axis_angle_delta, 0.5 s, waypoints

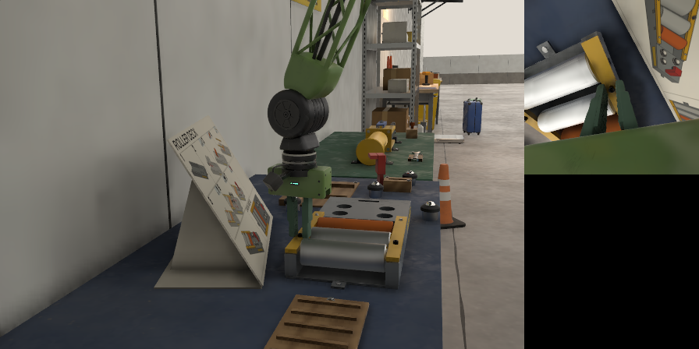R 777 170 53, 0 0 -100, 94 35 0, 16. Base. Camera 130 893 384, 70 -68 -21, -70 -71 -3

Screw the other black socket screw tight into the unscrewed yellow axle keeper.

position: 0.0 0.0 0.0; gripper: 0.0
base: 0.0 0.0 0.0
